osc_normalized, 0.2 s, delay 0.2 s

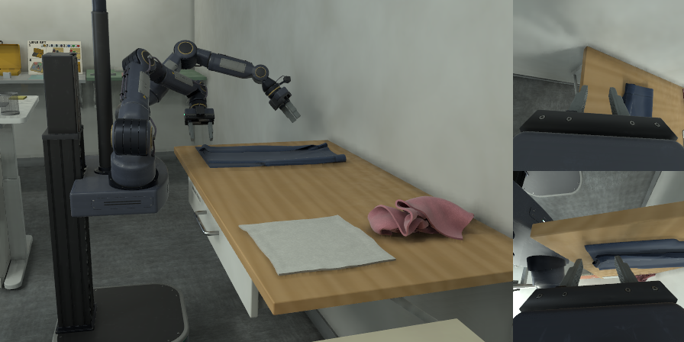R 313 101 912, 1 -74 -68, 100 1 0, 60. L 700 187 967, 58 -37 -72, 7 -86 50, 40. Base. Camera 80 -1833 1354, 22 93 -28, 98 -22 3

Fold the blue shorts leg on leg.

[0.021, 0.015, 0.113, 0.120, -0.003, -0.027, -0.09, 0.000, 0.000, 0.000, 0.000, 0.000, 0.000, 0.28, 0.000, 0.000, 0.000]
